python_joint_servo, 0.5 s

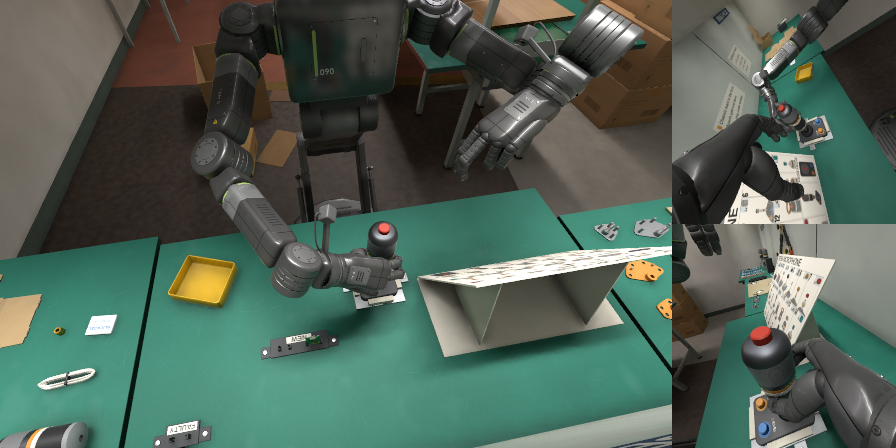R joints 68 16 -63 50 115 -76 -21, 520 2 136, -61 38 -70, 53 84 -1, 49, tips 15 15 124, 24 79 125, 6 79 125, -10 42 56, -22 41 51. L joints 70 41 -33 96 94 -100 -24, 461 192 320, 0 0 -100, -27 96 0, 75, tips 15 -2 124, 23 -92 125, 6 -92 125, -10 -40 66, -22 -39 59. Torso joints 315. Base. Camera 854 -130 734, -59 7 -81, 16 99 -2
right.servo_j([1.185, 0.277, -1.099, 0.869, 2.001, -1.319, -0.362])
right.gripper.move(0.049)
right.move_thumb(0.015, 0.015, 0.124)
right.move_index(0.024, 0.079, 0.125)
right.move_middle(0.006, 0.079, 0.125)
right.move_ring(-0.010, 0.042, 0.056)
right.move_little(-0.022, 0.041, 0.051)
left.servo_j([1.216, 0.715, -0.573, 1.683, 1.634, -1.741, -0.423])
left.gripper.move(0.075)
left.move_thumb(0.015, -0.002, 0.124)
left.move_index(0.023, -0.092, 0.125)
left.move_middle(0.006, -0.092, 0.125)
left.move_ring(-0.010, -0.040, 0.066)
left.move_little(-0.022, -0.039, 0.059)
torso.move(0.315)
base.move(0.000, 0.000, 0.000)

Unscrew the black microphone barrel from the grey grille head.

right.servo_j([1.222, 0.200, -1.097, 0.717, 2.012, -1.432, -0.490])
right.gripper.move(0.062)
right.move_thumb(0.016, 0.005, 0.123)
right.move_index(0.024, 0.088, 0.126)
right.move_middle(0.006, 0.087, 0.125)
right.move_ring(-0.010, 0.041, 0.058)
right.move_little(-0.022, 0.040, 0.052)
left.servo_j([1.215, 0.717, -0.572, 1.684, 1.635, -1.741, -0.422])
left.gripper.move(0.076)
left.move_thumb(0.015, -0.001, 0.124)
left.move_little(-0.021, -0.039, 0.059)
